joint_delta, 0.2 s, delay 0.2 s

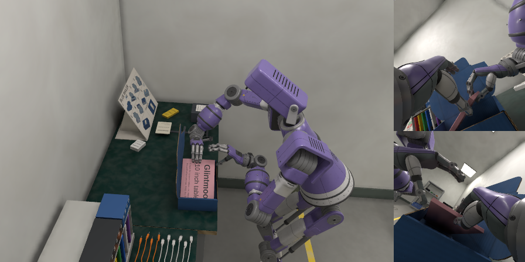R joints -66 140 50 75 32 71 42, 489 -67 895, -4 83 -56, -4 56 83, 5, tips 15 34 124, 21 54 124, 5 55 124, -12 54 121. L joints 55 12 -89 116 -80 -94 75, 412 -67 938, 93 3 -38, -38 -1 -93, 96, tips 15 12 123, 21 -106 124, 4 -106 125, -12 -107 122. Torso joints 393. Base. Camera 452 1322 2065, 3 -82 -58, -100 -7 4

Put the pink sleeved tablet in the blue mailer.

R503498500504500496499495t504542476i498479489m500494498r501494497 L515505504483517505522500t500500500m500500500r500500499
